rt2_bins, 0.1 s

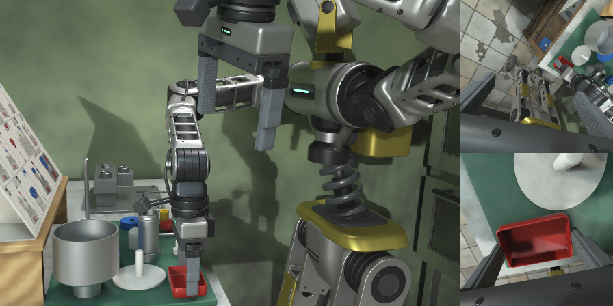R 379 131 33, 0 0 -100, -4 -100 0, 89. L 380 375 351, 0 -25 -97, 34 -91 24, 110. Base. Camera 544 894 416, -29 -94 -19, -96 29 4

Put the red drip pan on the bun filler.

0 128 128 130 128 128 128 74 128 128 128 128 128 128 0 128 128 128
